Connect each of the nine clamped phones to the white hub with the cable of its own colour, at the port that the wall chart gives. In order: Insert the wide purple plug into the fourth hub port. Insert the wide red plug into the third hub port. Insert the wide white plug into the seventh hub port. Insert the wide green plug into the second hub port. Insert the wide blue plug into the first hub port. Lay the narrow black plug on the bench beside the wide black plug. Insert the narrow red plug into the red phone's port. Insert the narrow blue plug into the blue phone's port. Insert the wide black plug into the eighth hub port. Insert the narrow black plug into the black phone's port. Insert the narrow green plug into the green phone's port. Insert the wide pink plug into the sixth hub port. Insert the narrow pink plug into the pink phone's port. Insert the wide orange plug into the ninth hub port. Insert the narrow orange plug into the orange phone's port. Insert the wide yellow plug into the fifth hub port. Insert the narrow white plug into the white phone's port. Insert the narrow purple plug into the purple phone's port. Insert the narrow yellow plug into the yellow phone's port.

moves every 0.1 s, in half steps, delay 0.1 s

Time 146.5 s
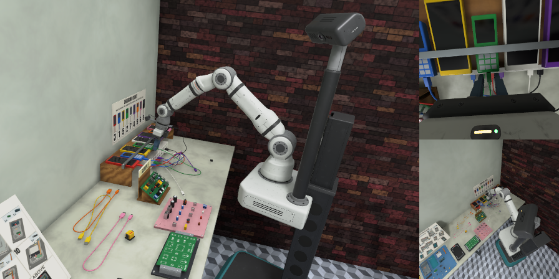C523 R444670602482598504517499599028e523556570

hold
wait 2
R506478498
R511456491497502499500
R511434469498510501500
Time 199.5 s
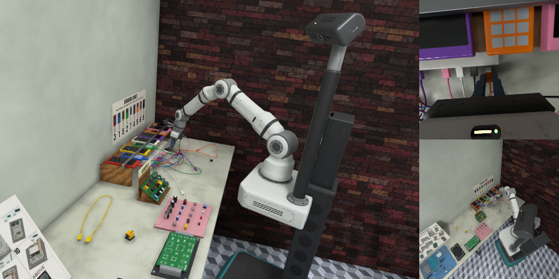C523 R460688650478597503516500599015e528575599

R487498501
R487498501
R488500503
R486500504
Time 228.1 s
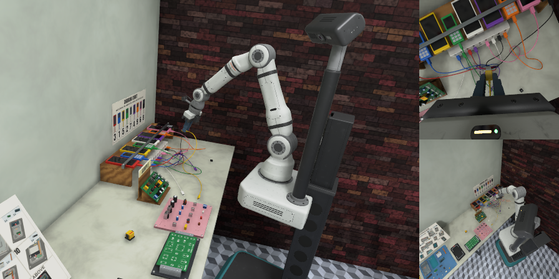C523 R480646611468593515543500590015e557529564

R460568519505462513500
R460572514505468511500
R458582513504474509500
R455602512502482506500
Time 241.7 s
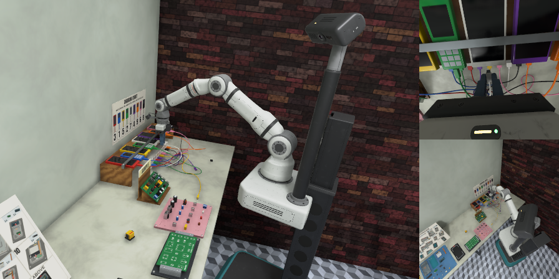C523 R451669618506600499517500599011e520567580

R489500505500500494500
R487502505
R488502503
R490498502
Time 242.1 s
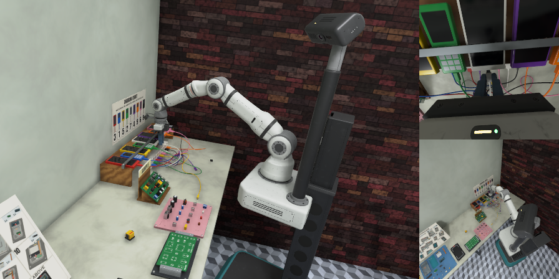C523 R449669619509600499517500599011e518571580

R487498501
R486498502
R484500502
hold
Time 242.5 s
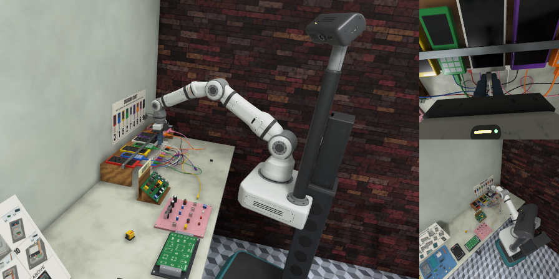C523 R448669619510599499517500599011e516573580

hold
hold
hold
R490500502
R486500502
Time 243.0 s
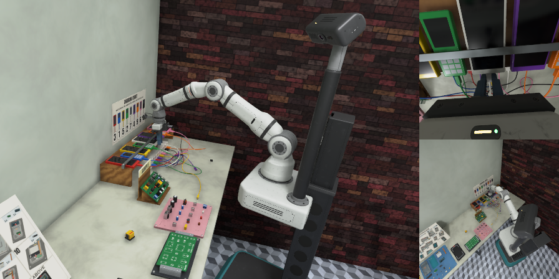C523 R447669620510600499517500599011e516574580

R484500502
R479500502
hold
hold
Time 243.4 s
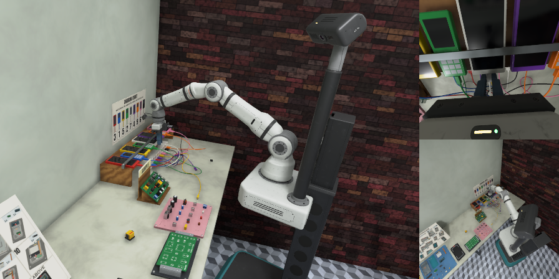C523 R447669620511599498517500599011e515575581

R480500504504500520500
R482500503505500533500
R484498502505500528500
hold
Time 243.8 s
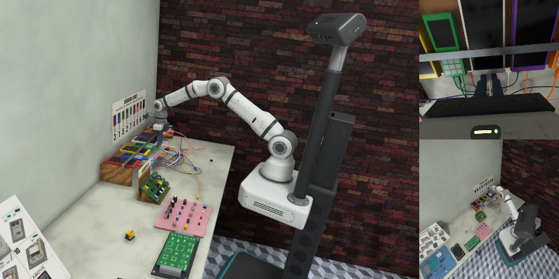C523 R447670620499600500517500599011e519569580

R484496502500500494500
R484496502497500482500
R484496502497500477500
R484500502499500483500
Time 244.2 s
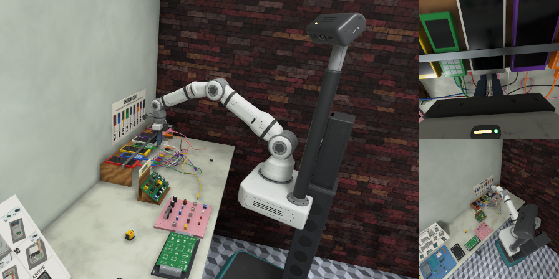C523 R447669620512599498517500599011e515576581

R484500502500500494500
hold
R484502502503498512500
R484500502504498520500
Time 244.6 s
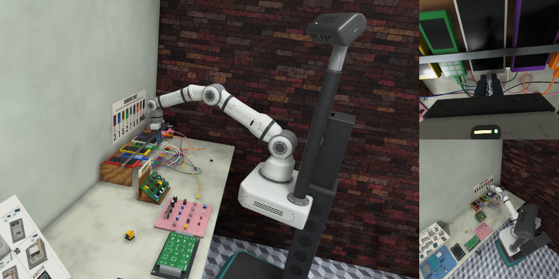C523 R447669620516599497517500599011e514579581

hold
R484500502502500510500
R484498502
hold
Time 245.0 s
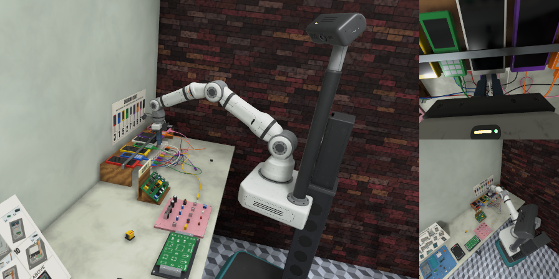C523 R447669620511599498517500599011e515575581

hold
R494498500
R502498499
R504498498
hold
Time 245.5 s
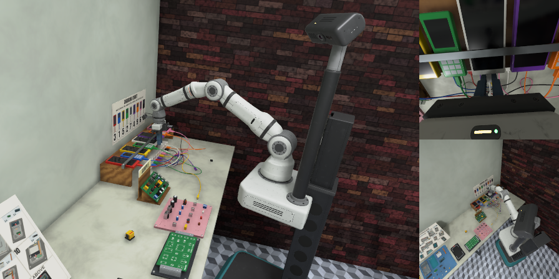C523 R447669620508600499517499599011e517572580

hold
R502498499500500500500
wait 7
R502498499500500500517
hold
hold
hold
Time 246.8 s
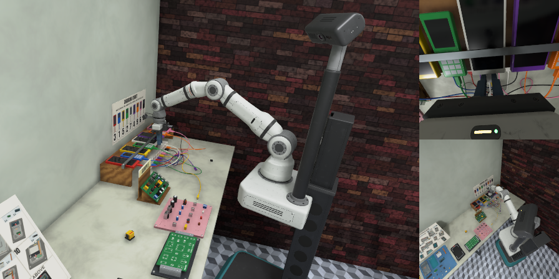C523 R447669619508600499517499599015e517572580

R500500500
hold
hold
hold
